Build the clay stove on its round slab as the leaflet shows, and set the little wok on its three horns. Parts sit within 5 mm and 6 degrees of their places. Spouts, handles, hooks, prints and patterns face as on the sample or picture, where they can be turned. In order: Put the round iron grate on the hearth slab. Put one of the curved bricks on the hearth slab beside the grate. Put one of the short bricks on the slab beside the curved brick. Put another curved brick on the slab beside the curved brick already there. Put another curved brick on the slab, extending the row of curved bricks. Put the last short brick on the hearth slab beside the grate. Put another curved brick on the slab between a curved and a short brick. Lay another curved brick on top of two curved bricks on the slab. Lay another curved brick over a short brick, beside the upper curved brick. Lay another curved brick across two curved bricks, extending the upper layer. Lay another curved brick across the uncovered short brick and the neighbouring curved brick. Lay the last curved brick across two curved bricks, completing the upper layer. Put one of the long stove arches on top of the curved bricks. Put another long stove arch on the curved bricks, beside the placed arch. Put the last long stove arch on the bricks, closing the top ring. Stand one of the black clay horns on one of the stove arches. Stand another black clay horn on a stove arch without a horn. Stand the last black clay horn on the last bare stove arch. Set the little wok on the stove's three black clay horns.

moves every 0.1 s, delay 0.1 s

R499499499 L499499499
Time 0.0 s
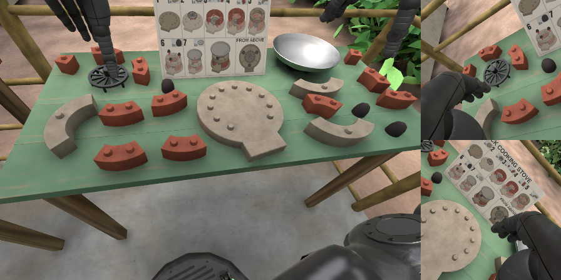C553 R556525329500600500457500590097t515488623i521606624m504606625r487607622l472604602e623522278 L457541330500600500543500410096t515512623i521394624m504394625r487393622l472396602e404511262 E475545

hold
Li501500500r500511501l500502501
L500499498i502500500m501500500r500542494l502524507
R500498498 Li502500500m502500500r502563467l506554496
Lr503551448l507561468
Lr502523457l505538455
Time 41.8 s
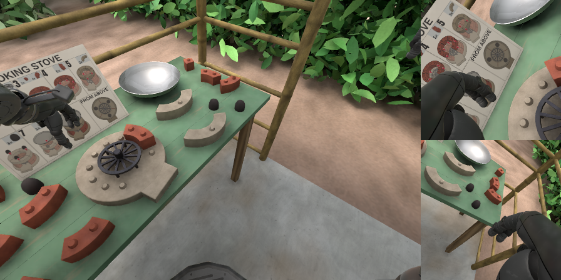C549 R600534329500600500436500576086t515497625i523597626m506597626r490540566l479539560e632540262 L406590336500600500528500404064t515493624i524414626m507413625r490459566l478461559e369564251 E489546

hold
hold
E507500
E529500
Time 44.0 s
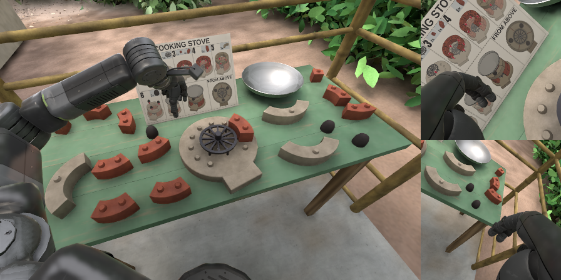C549 R638534255500600500490500599086t515497625i523597626m506597626r490540566l479539560e626540181 L467592370500600500490500400064t515493624i524414626m507413625r490459566l478461559e394563314 E523546

L430508502500471500500
L430507503500471500500
L431507504500471500500
L431507505499471500500
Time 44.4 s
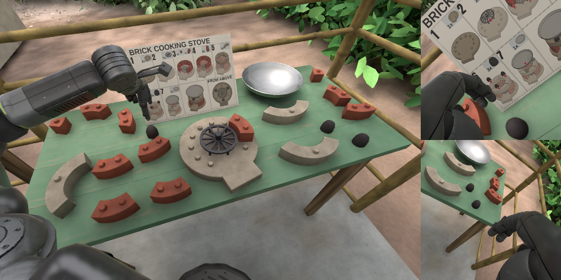C549 R638534255500600500490500599086t515497625i523597626m506597626r490540566l479539560e626540181 L444595371500600500523500403064t515493624i524414626m507413625r490459566l478461559e382557303 E523546

L431508507499471500500
L431507509500471501500
L432508510500471501500
L432507511500471501500
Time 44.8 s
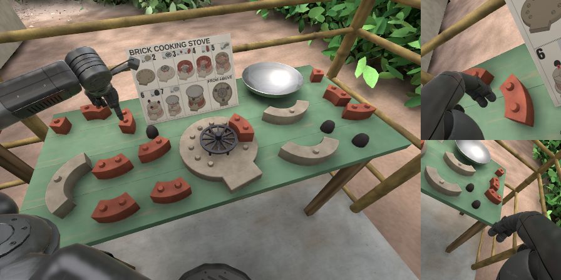C549 R638534255500600500490500599086t515497625i523597626m506597626r490540566l479539560e626540181 L414598373501600500562499422064t515493624i524414626m507413625r490459566l478461559e377552295 E523546

L432508512500471500500
L433507512500472501500
L433507512500472501500
L433507512500472501500
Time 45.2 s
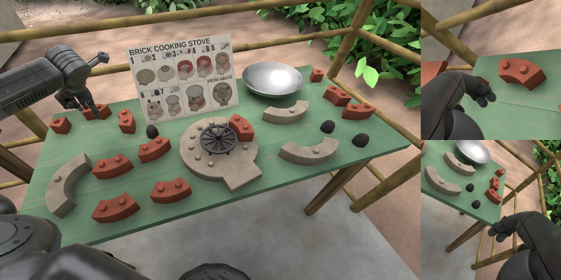C549 R638534255500600500490500599086t515497625i523597626m506597626r490540566l479539560e626540181 L388601378501600500587499451064t515493624i524414626m507413625r490459566l478461559e376551293 E523546

L433508512500471500500e512511518
L434509512500472501500e517512524
L442510511500475501500
L451513509500479501500
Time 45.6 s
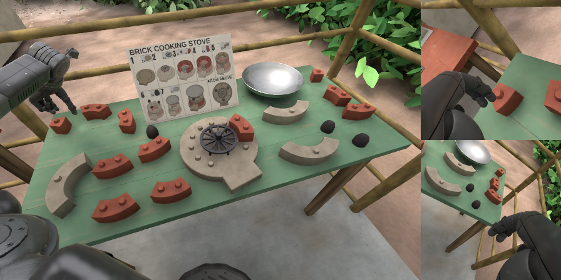C549 R638534255500600500490500599086t515497625i523597626m506597626r490540566l479539560e627540181 L362604382501600500599499487064t515493624i524414626m507413625r490459566l478461559e380555299 E523546

L467516506500485501500
L480516504500491501500
L492511503
L498504502501499501500
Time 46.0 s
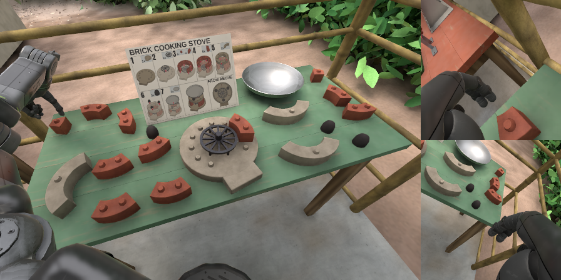C549 R638534255500600500490500599086t515497625i523597626m506597626r490540566l479539560e627540180 L346610384501600499599499510064t515493624i524414626m507413625r490459566l478461559e388559309 E523546

hold
hold
hold
hold
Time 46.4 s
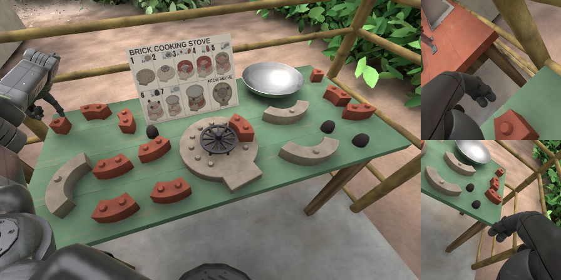C549 R638534255500600500490500599086t515497625i523597626m506597626r490540566l479539560e627540180 L346611384500600500599500511064t515493624i524414626m507413625r490459566l478461559e389560309 E523546

hold
L501499501
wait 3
L500506500
L501513499t500496500i500502500m500503500
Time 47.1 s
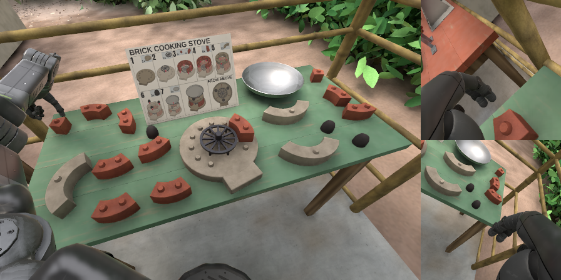C549 R638534255500600500490500599086t515497625i523597626m506597626r490540566l479539560e627540180 L346611384500600500599500511064t515493624i524414626m507413625r490459566l478461559e389560310 E523546

L501519499t500494500i500504500m500505500
L501520500t500494500
L500518500t500495500i500504500m500505500
L501513500t500496500i500505500m500505500
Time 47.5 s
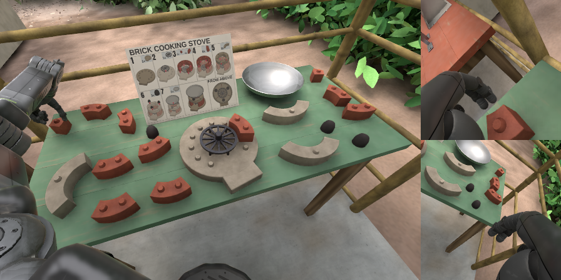C549 R638534255500600500490500599086t515497625i523597626m506597626r490540566l479539560e627540181 L346618384500600500599500511056t515488624i524417626m507418625r490459566l478461559e390562310 E523546

L500507500t500496500m500505500
L500502500500500501500t500496500i500505500m500505500
Lt500501500i500505500m499500500
Li500502500m500499500
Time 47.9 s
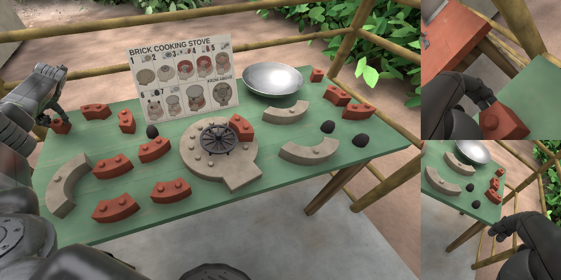C549 R638534255500600500490500599086t515497625i523597626m506597626r490540566l479539560e626540181 L346621384500600500599500511048t515485624i524422626m507422625r490459566l478461559e391564310 E523546

Lt501488499i499505499m500506499r500500499
Lt502474495i499510498m500512497r500500497l500500497
Lt503466491i499516497m499516495l501500497
Lr500500497
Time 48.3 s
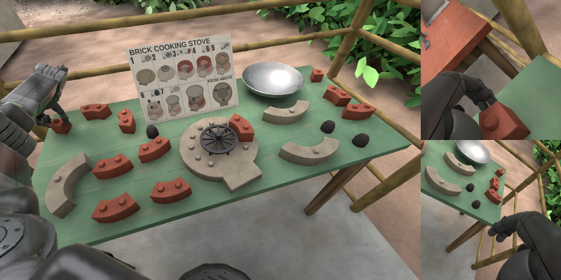C549 R638534255500600500490500599086t515497625i523597626m506597626r490540566l479539560e627540181 L346621384500600500599500511045t515483624i523424625m506423625r490459564l478461559e391564310 E523546

L501498500t503467490i498518496m499517495r500500497l501499498
L501496500l500500498
L500485500m500517495r499500497l500500498
L501471500l500500498
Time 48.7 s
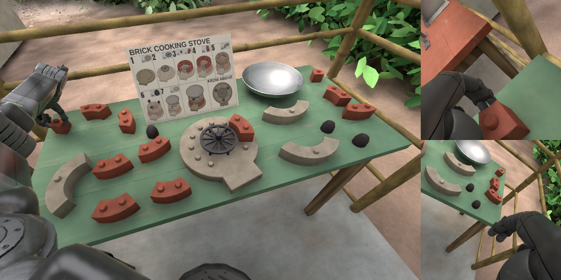C549 R638534255500600500490500599086t515497625i523597626m506597626r490540566l479539560e627540180 L346621384500600500599500511044t515482624i523424625m506424625r491459561l479460555e391564310 E523546

L507453499r500499497l500499498
L517445497500501500500
L536451494500502500500t502468491r500499498l500499498
L554465490500504500500
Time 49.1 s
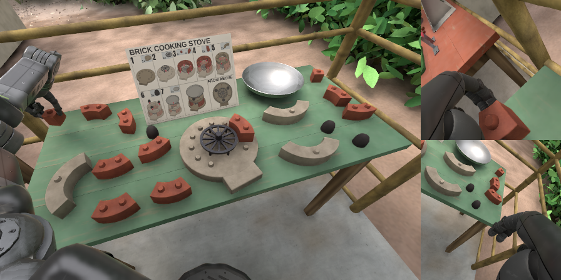C549 R638534255500600500490500599086t515497625i523597626m506597626r490540566l479539560e627540180 L347609384499600500599500511044t515482624i523424625m506424625r490459558l478460553e388559308 E523546

L568481488499504500500
L570490487499504499500i499518496r500499499l500499499e495497494
L572495487499504499500e500499500
L570495487499505499500
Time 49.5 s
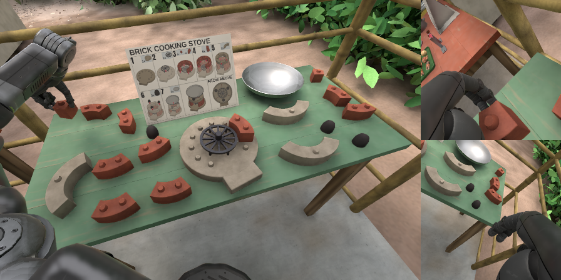C549 R638534255500600500490500599086t515497625i523597626m506597626r490540566l479539560e627540181 L371597380499600500600501506044t515482624i523424625m506424625r490458556l478459551e383557304 E523546

L564496489500504499500e507500509
L557496491500504499500e508491511
L552497492500503499500e508479512
L554496491499503499500e512473516
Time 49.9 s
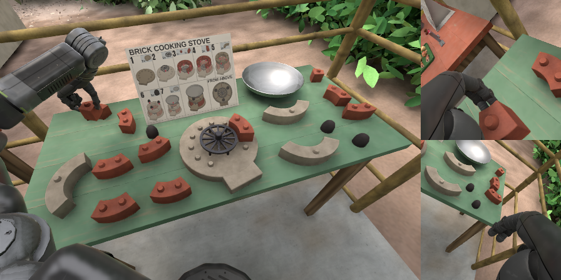C549 R638534255500600500490500599086t515497625i523597626m506597626r490540566l479539560e626540180 L393595376499600501600501501044t515482624i524424625m507424625r490458556l478458551e385555306 E523546

L557496490499503499500e515472517
L562495489499504500500e522473522
L566494488500504500500e527473524
L569494487500504500500e534475527
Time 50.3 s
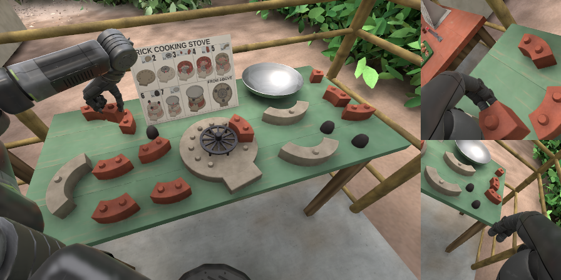C549 R638534255500600500490500599086t515497625i523597626m506597626r490540566l479539560e627541181 L414595372500600500600500496044t515482624i524424625m507424625r490458556l478458551e391546312 E523546

L570493488500504499500e537478526
L571495487499505499500e543477527
L571496487499505499500e551472524
L570496487499505500500e557463520
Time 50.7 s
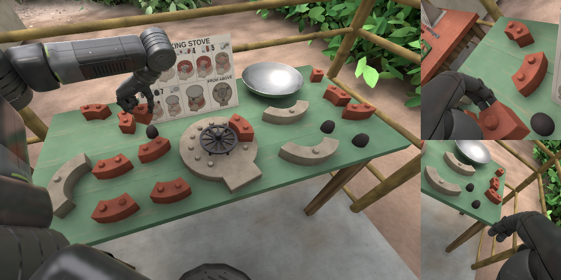C549 R638534255500600500490500599086t515497625i523597626m506597626r490540566l479539560e626540180 L440593368499600501600501491044t515482624i524424625m507424625r490458556l478458551e404536322 E523546

L570496487500504500500e562463516
L570497487500504500500e565470512
L569498487500504499500e565478508
L569500488500504499500e564490506
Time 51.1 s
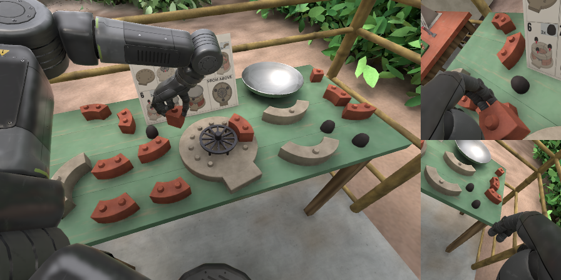C549 R638534255500600500490500599086t515497625i523597626m506597626r490540566l479539560e626540180 L471591362499600500599501484044t515482624i524424625m507424625r490458556l478458551e428523329 E523546

L568500488500505499500e565492501
L568501487499505499500e567496497
L568500487500505499500e566497492
L564503487500504499500
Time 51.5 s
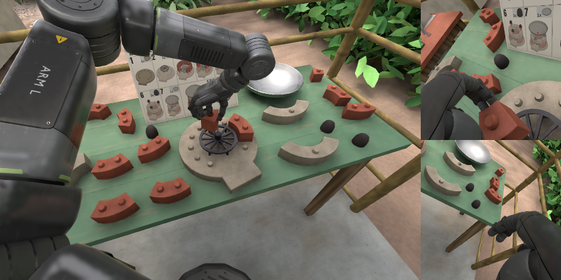C549 R638534255500600500490500599086t515497625i523597626m506597626r490540566l479539560e626540180 L498592357499600500598501478044t515482624i524424625m507424625r490458556l478458551e453519330 E523546

L557506489500504499500
L541511492
L526514495
L511512497500501500500
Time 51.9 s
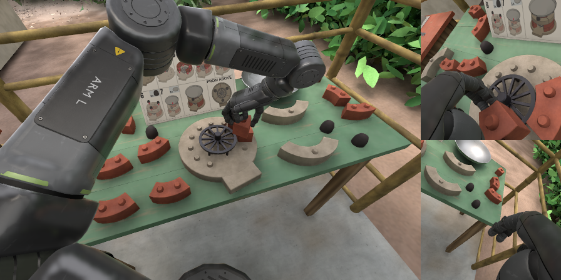C549 R638534255500600500490500599086t515497625i523597626m506597626r490540566l479539560e625540180 L519594354499600500597501474044t515482624i524424625m507424625r490458556l478458551e473524327 E523546

L503506499
hold
hold
hold
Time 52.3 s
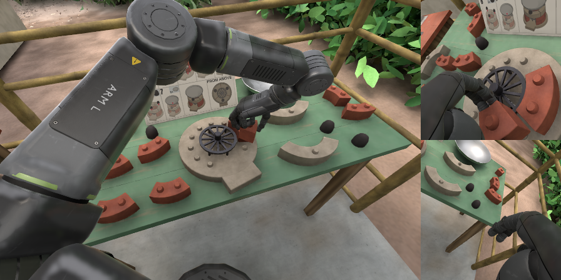C549 R638534255500600500490500599086t515497625i523597626m506597626r490540566l479539560e625540180 L524598353499600499596501473044t515482624i524424625m507424625r490458556l478458551e477527327 E523546

hold
hold
L497498499
hold
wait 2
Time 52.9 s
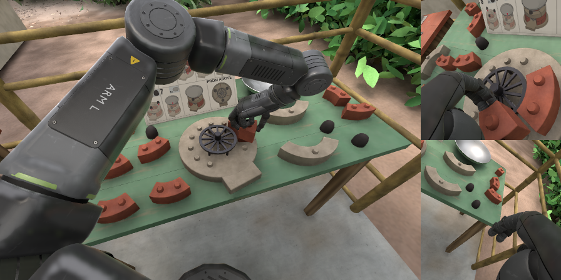C549 R638534255500600500490500599086t515497625i523597626m506597626r490540566l479539560e625540180 L523598353499600499596501473044t515482624i524424625m507424625r490458556l478458551e477526327 E523546

L500507497501499499500
L501517495
L500526496
L498527499e507514501
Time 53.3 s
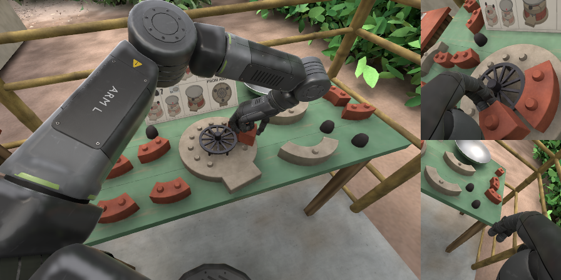C549 R638534255500600500490500599086t515497625i523597626m506597626r490540566l479539560e625540180 L524601352500600500596500474044t515482624i524424625m507424625r490458556l478458551e477528327 E523546

L497525501
L497521501
L498515501
L499510500
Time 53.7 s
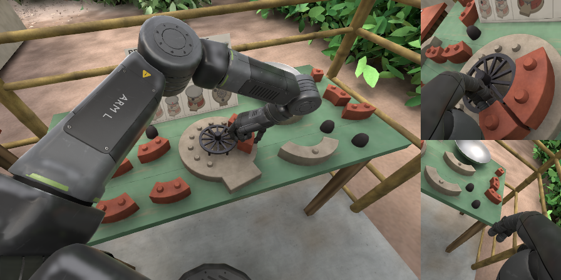C549 R638534255500600500490500599086t515497625i523597626m506597626r490540566l479539560e625540180 L523611352500600500596500474044t515482624i524424625m507424625r490458556l478458551e478533328 E523546

L499505500
hold
hold
hold
hold
